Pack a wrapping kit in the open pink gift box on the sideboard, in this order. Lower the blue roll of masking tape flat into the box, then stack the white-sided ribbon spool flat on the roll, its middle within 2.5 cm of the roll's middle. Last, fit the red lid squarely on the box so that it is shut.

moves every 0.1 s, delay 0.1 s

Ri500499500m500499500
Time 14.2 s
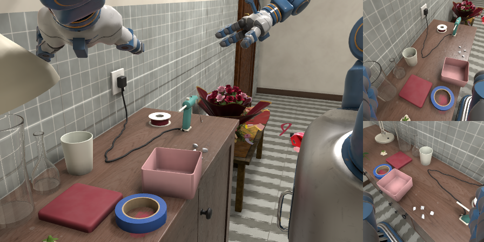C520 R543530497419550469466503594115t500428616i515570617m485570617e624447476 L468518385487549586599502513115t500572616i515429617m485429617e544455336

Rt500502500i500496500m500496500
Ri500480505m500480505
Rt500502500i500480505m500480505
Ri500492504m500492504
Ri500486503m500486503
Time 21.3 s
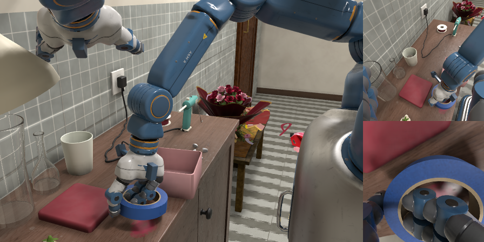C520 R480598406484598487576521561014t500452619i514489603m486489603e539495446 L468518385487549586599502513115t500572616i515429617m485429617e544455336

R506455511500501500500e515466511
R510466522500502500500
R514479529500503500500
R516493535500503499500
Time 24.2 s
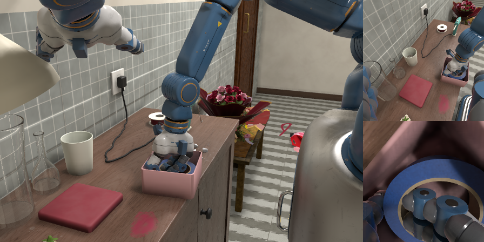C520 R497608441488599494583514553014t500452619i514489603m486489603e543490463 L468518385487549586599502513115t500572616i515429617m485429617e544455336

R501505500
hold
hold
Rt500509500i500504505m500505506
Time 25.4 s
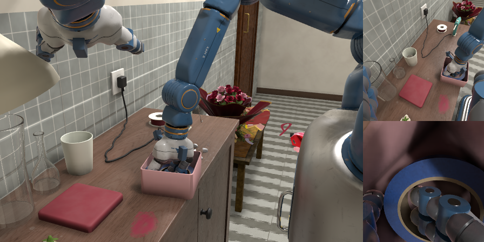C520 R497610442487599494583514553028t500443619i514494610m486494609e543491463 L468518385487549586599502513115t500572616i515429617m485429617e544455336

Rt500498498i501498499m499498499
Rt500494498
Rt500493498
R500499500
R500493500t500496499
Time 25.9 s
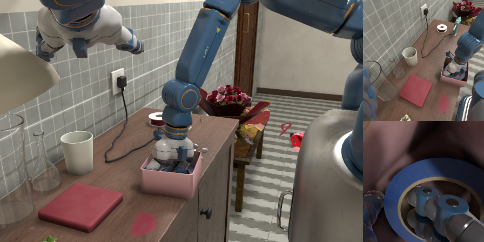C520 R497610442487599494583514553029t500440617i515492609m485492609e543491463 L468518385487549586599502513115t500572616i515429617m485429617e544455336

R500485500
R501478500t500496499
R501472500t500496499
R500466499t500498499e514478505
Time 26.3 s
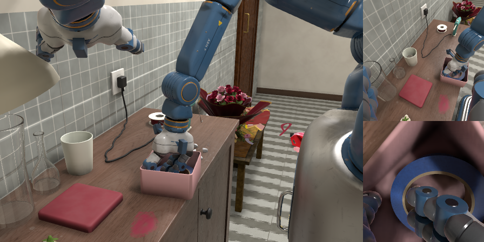C520 R497602442487599494583514553032t500437616i515492609m485492608e547485465 L468518385487549586599502513115t500572616i515429617m485429617e544455336

R501463500e515477505
R500466500t500501500e514480505
R500473500e512485504
R501480500e509490503
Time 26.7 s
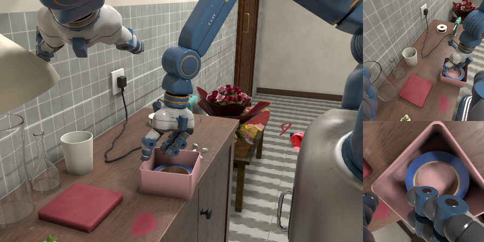C520 R497587442487599494583514553033t500436616i515492609m485492608e553476466 L468518384487549586599502513115t500572616i515429617m485429617e544455336

R501486500e507493503
R500492500e503497502
Re500499500
hold
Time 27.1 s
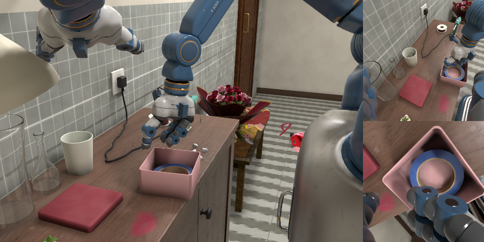C520 R497582442487599494583514553033t500437616i515492609m485492608e555474467 L468518385487549586599502513115t500572616i515429617m485429617e544455336

hold
R499498510t500514501i501509505m500509505
R498496522502501500500t500517500i501530511m500531511
R497494534504502500500t500509500i500555510m500555510
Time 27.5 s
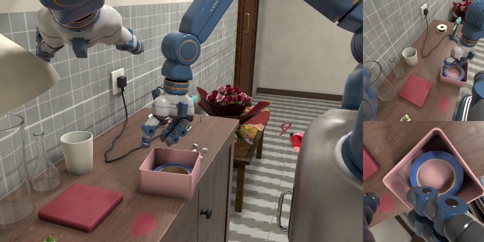C520 R497582445487599494584514553030t500442617i515495610m485495610e556474469 L468518384487549586599502513115t500572616i515429617m485429617e544455336

R496493542504502501500t500497499i500558506m500559506
R495492547505502501500t500488500i500547501m499547501
R495492549505503501500t500486500i500533498m499532498
R495492549505503501500t500489500i500522497m500521497e507500512
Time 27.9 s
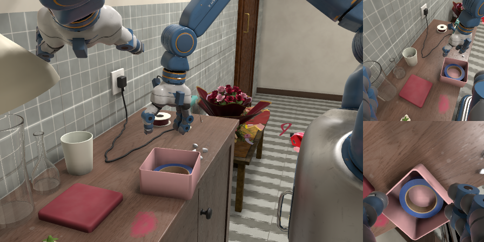C520 R495579464486599502585511551084t500442616i515549620m485549620e559473476 L468518385487549586599502513115t500572616i515429617m485429617e544455336

R494491550505502501500e506501511
R494491549505502500500i500507498m500507498
R495492549506503500500
R495492550506503501500
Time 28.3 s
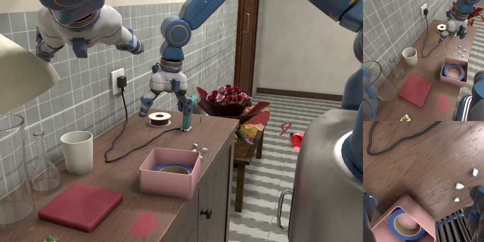C520 R492575485486599509587508549109t500433616i515565618m485565618e562475482 L468518384487549586599502513115t500572616i515429617m485429617e544455336

R495492549505503501500
R495492549505503501500
R495492549506502501500
R495491549506502501500
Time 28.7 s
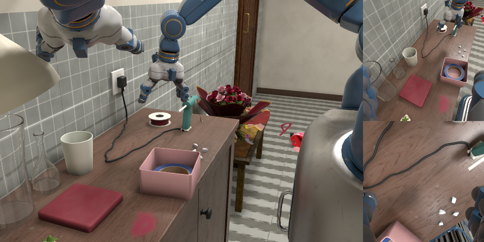C520 R490572508485597518589505545110t500433616i515566617m485565617e563478488 L468518385487549586599502513115t500572616i515429617m485429617e544455336

R495492549505503501500
R494494550505503501500
R494497550506502501500e494519508
R495505547505502501500
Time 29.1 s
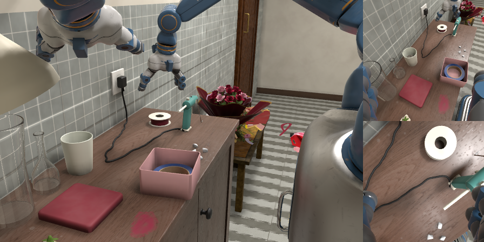C520 R488569530485595526591503542110t500433616i515566617m485566617e562486493 L468518385487549586599502513115t500572616i515429617m485429617e544455336

R495514544505503501500
R496523537504502501500
R497530528503501501500
R498536519503501501500
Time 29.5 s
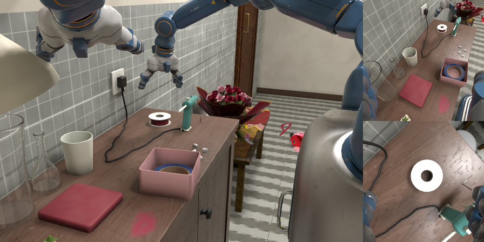C520 R486576548486594532592501540110t500433616i515566617m485566617e558501497 L468518385487549586599502513115t500572616i515429617m485429617e544455336

R498539512
R499537506
R500533502501500500500
R500525501
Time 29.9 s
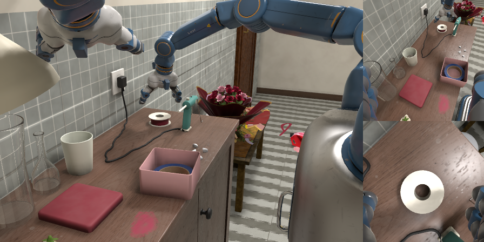C520 R485593553485593534592500539110t500433616i515566617m485566617e555515498 L468518385487549586599502513115t500572616i515429617m485429617e544455336

R500517500
R500508499
hold
hold
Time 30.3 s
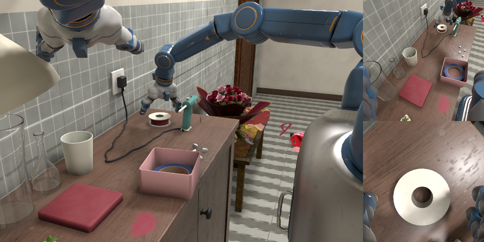C520 R485599553486593535592500539110t500433616i515566617m485566617e555519498 L468518385487549586599502513115t500572616i515429617m485429617e544455336

hold
hold
R500505500t500504500i500495500m500495500
R500511501
R500514501t500504500i500495500m500495500
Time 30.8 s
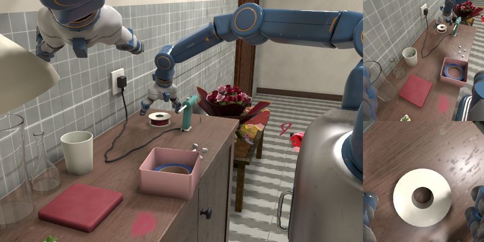C520 R485601553486593535592500539104t500436616i515562618m485562617e554521497 L468518384487549586599502513115t500572616i515429617m485429617e544455336

R499514501t500504500i500496500m500496500
R500512500t500501500i500499500m500498500
R500509500t500509501i500493501m500492501
Rt500501500i500499500m500499500
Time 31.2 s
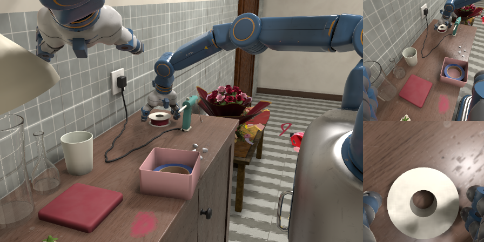C520 R485607553486593535592500539097t500440617i515559618m485558618e554527497 L468518385487549586599502513115t500572616i515429617m485429617e544455336

R501501500t500506501i500494501m500494501
R501500500t500498499i500501499m500502499
hold
Rt500499499i500500499m500499499
Rt500506500i500493500m500493500
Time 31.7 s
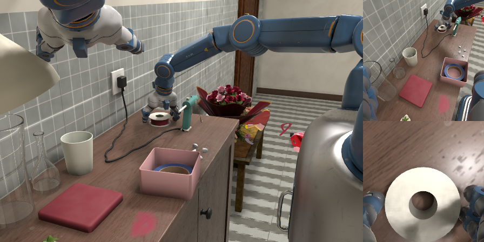C520 R485607553486593535592500539093t500441616i515557617m485557617e554527497 L468518385487549586599502513115t500572616i515429617m485429617e544455336

Rt500511500i500488500m500488500
Rt500511500i500488500m500487500
Rt500511499i500490500m500495500
Rt500500499i500499500m500499500
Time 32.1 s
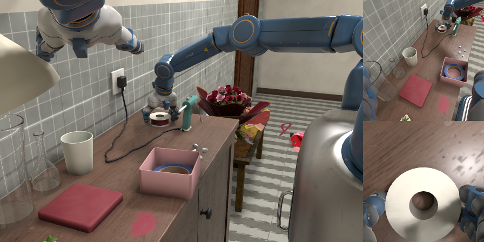C520 R485607553486593535592500539077t500449616i515548617m485548617e554527497 L468518385487549586599502513115t500572616i515429617m485429617e544455336

Rt500505500i500496500m500496500
Rt500509500i500493500m500491500
R500498500t500512500i500491500m500490500
R500489500t500512499i500490499m500489499
R500478500t500512499i500490499
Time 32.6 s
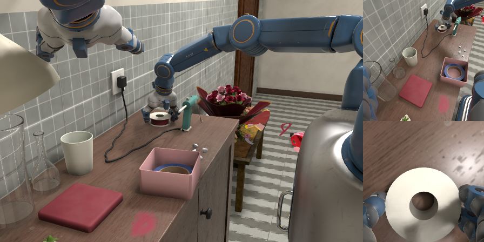C520 R485606553486593535592500539076t500449616i515548618m484548617e554526497 L468518385487549586599502513115t500572616i515429617m485429617e544455336

R501465498e501466501
R501457495m501489499
R501453487
R503456479499499500500
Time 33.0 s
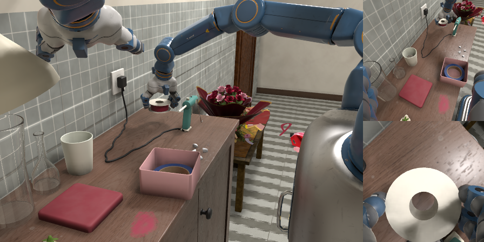C520 R485588550485593535592500539075t500449616i515547617m485548617e556508497 L468518385487549586599502513115t500572616i515429617m485429617e544456336

R504464469
R505473460499498500500
R505483454500498499500
R505491451500498499500e501468478
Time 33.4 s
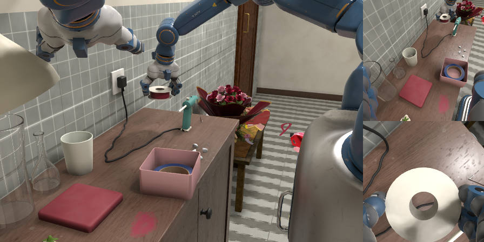C520 R487576534484593534591500541075t500449616i516547617m485548617e559489491 L468518385487549586599502513115t500572616i515429617m485429617e544456336

R505497450499498499500e499474477
R506500450499498500500
R506501450500498500500
R506501450500498499500
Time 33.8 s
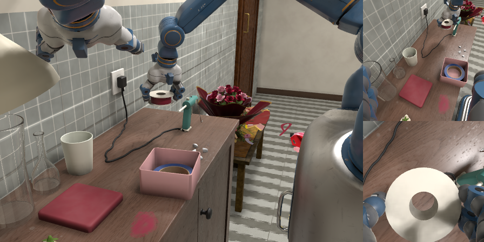C520 R489576512483593533590500544075t500449616i516547617m485548617e559478481 L468518385487549586599502513115t500572616i515429617m485429617e544455336

R506501450499498499500
R505501451499498500500
R505500450499498500500
R506500450499498499500e496490472
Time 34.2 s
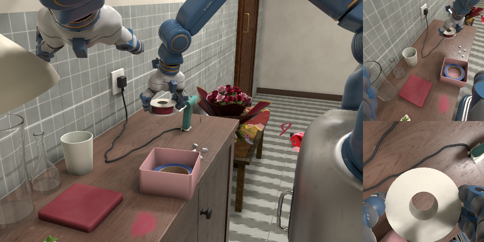C520 R491576490482593532588501547075t500449616i516547617m485548617e557473471 L468518385487549586599502513115t500572616i515429617m485429617e544455336

R506501450500498499500
R506502450500498500500
R506502450499498500500
R506502451499498499500
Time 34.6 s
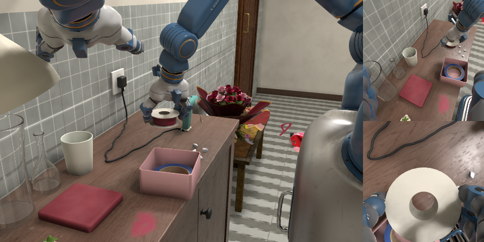C520 R494577467482593531587501550075t500449616i516547617m485548617e556469458 L468518384487549586599502513115t500572616i515429617m485429617e544455336

R505504451500497499500i498490499
R505507453
R505510460500499500500
R504512469499499500500
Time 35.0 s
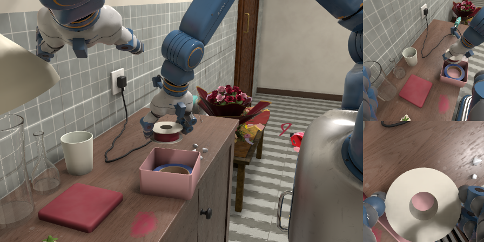C520 R496580447482594530585500552075t500449616i515547617m484548617e553470447 L468518384487549586599502513115t500572616i515429617m485429617e544455336

R502512481499499500500
R501511491
R501507497500499500500
hold
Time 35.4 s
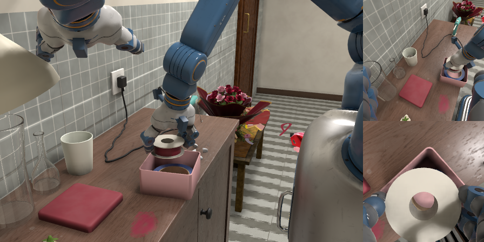C520 R496585442481594529584500553075t500449616i515547617m484548617e551473443 L468518384487549586599502513115t500572616i515429617m485429617e544455336

hold
R500499500
R500501500
R500508500e497504494
R500515500
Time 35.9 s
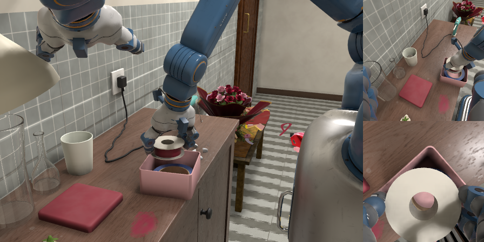C520 R496586442481594529584500554075t500449616i515547617m484548617e550474442 L468518385487549586599502513115t500572616i515429617m485429617e544455336

R500519500
R500520500
R500520500
R500518500500500499500
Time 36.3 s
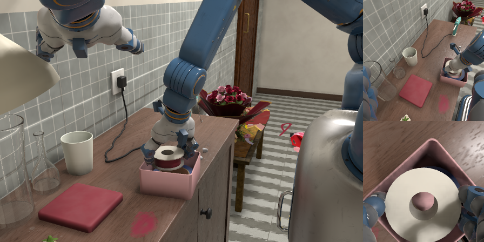C520 R496594442481594529584500554075t500449616i515547617m484548617e546479439 L468518385487549586599502513115t500572616i515429617m485429617e544455336

R501514500
R501510499
hold
hold
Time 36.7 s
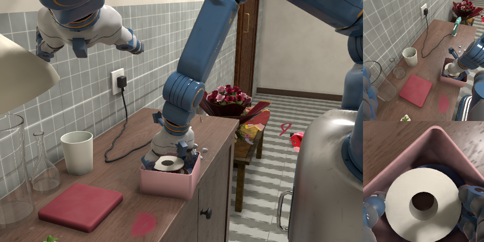C520 R496600442482594529584499553075t500449616i515547617m484548617e544483438 L468518385487549586599502513115t500572616i515429617m485429617e544455336

R500499500
hold
R500500500t500509500i499493500m502492500
Rt500503500i500497500m501497500
Rt500499500i500501500m500501500
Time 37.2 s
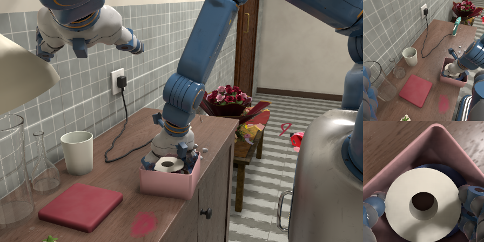C520 R496600442482594529584499554076t500449616i515547617m484548617e544483438 L468518385487549586599502513115t500572616i515429617m485429617e544455336

Rt500499500i500501500m500501500
Rt500498500i500502500m500502500
Rt500498500i500502500m500502500
Rt500495500i500506500m500506500
Rm500505500
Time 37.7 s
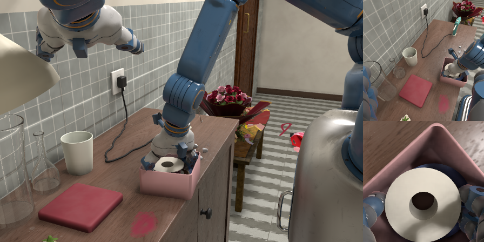C520 R496600442482594529584499554081t500446616i515550617m484550617e544483438 L468518385487549586599502513115t500572616i515429617m485429617e544455336

Rt500495500i500504500
hold
R500498500
R500493500
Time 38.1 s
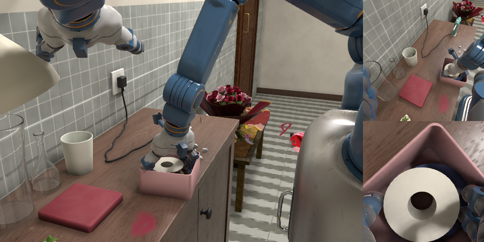C520 R496600442482594529584499554089t500442616i515554617m484554617e545483438 L468518384487549586599502513115t500572616i515429617m485429617e544455336

R500487500
R501482500
R501479500t500500499
R500477500t500501500
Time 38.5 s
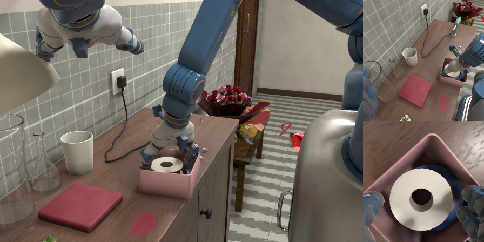C520 R496593442482594529584499554090t500441616i515554617m484554617e547478441 L468518385487549586599502513115t500572616i515429617m485429617e544455336

R500477500t500503500
R501481500
R501487501
R500493500
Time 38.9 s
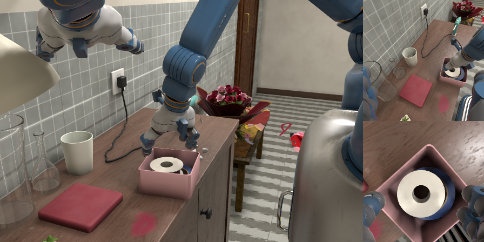C520 R497584442482594529584499554088t500444616i515554617m484554617e551473444 L468518385487549586599502513115t500572616i515429617m485429617e544455336

hold
hold
hold
R501499500500499502500t500506500i500495500m501495500e502497495 L508505504499496499500t500495500i500506500m500506500
R501499499499497503500t500512500i500489500m501489500e504495493 L516511509497491498500t500489500i500511500m500511500
